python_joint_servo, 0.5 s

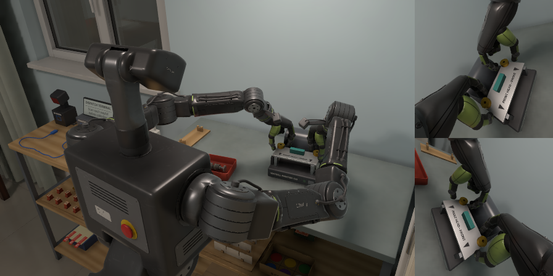R joints 62 17 -30 62 54 -80 -26, 649 -147 99, 1 -1 -100, 70 71 0, 41, tips 15 18 124, 24 74 126, 6 75 125, -10 40 66, -21 40 59. L joints 82 12 -81 68 59 -62 35, 627 -23 99, 0 0 -100, -91 42 0, 41, tips 15 -18 124, 24 -74 125, 6 -75 125, -10 -40 66, -21 -39 59. Torso joints 387. Base. Camera -387 -548 814, 65 56 -51, 62 -79 -6
right.servo_j([1.074, 0.303, -0.525, 1.090, 0.939, -1.395, -0.445])
right.gripper.move(0.041)
right.move_thumb(0.015, 0.018, 0.124)
right.move_index(0.024, 0.074, 0.126)
right.move_middle(0.006, 0.075, 0.125)
right.move_ring(-0.010, 0.040, 0.066)
right.move_little(-0.021, 0.040, 0.059)
left.servo_j([1.426, 0.202, -1.416, 1.183, 1.037, -1.082, 0.607])
left.gripper.move(0.041)
left.move_thumb(0.015, -0.018, 0.124)
left.move_index(0.024, -0.074, 0.125)
left.move_middle(0.006, -0.075, 0.125)
left.move_ring(-0.010, -0.040, 0.066)
left.move_little(-0.021, -0.039, 0.059)
torso.move(0.387)
base.move(0.000, 0.000, 0.000)

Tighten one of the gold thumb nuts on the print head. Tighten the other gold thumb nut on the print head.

right.servo_j([1.075, 0.302, -0.525, 1.089, 0.939, -1.396, -0.445])
right.gripper.move(0.004)
right.move_thumb(0.016, 0.040, 0.121)
right.move_index(0.022, 0.055, 0.124)
right.move_middle(0.006, 0.059, 0.123)
right.move_ring(-0.010, 0.040, 0.065)
right.move_little(-0.021, 0.040, 0.058)
left.gripper.move(0.005)
left.move_thumb(0.016, -0.039, 0.121)
left.move_index(0.022, -0.057, 0.124)
left.move_middle(0.006, -0.059, 0.124)
left.move_ring(-0.010, -0.040, 0.065)
left.move_little(-0.021, -0.039, 0.058)
